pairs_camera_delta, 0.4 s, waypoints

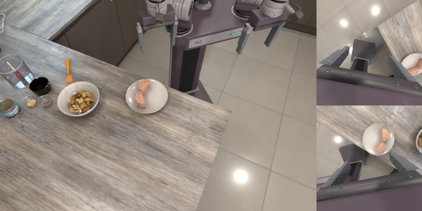R -2 -232 806, 1 53 85, -95 27 -16, 110. L 355 -220 780, 1 53 85, -95 27 -16, 110. Camera 869, -1 -53 -85

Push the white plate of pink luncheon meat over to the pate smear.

R: position x=-7 y=+3 z=+9
